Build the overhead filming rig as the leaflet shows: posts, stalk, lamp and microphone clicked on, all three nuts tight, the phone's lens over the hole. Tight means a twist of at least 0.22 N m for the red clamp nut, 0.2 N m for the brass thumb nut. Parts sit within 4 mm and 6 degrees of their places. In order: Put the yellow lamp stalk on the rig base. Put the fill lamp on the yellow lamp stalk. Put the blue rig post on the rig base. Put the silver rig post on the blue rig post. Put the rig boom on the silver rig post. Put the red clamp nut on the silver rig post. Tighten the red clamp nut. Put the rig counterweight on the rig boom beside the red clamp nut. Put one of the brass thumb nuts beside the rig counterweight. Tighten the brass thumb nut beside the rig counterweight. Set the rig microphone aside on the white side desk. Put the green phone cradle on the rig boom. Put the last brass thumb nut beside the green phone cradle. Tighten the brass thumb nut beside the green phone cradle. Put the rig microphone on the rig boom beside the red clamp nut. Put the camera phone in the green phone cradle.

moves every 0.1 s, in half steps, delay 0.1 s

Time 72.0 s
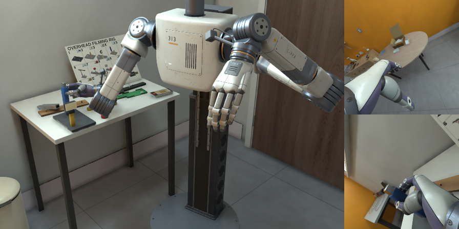C526 R369676665426502433433500574024t516527624i524566625m507566625r490543556l478541551e426661600 L528602451500600500555500584096t515512623i521394624m504394625r487393622l472396602e606603489

R500512500
R500510500
R500506500
hold
hold
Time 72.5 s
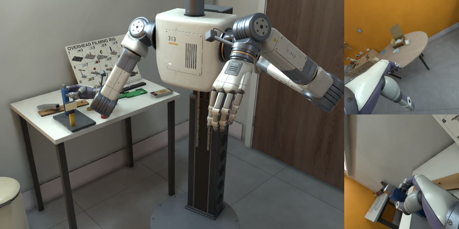C526 R369678665426502432432500574024t516527624i524566625m507566625r490543556l478541551e427662601 L528602451500600500555500584096t515512623i521394624m504394625r487393622l472396602e606603489

R500502500t505538483i497481493m498480490
R500508500t507545476i497477491m498476487
R498512501t507546476
R498518501t507547475i496475490m498475487
R498520501t505547475
R498524501
R497526499
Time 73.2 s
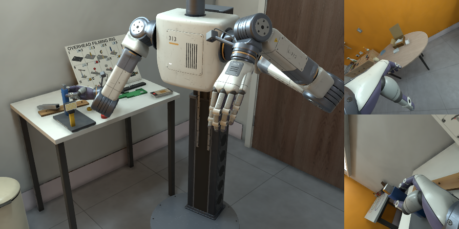C526 R369679665426501432432499574023t519528624i525566625m510566625r490543556l478541551e427662601 L529602451500600500555500584096t515512623i521394624m504394625r487393622l472396602e607603489

R497528497t502547474m494476489
R496528500
R496532500
hold
R496530500
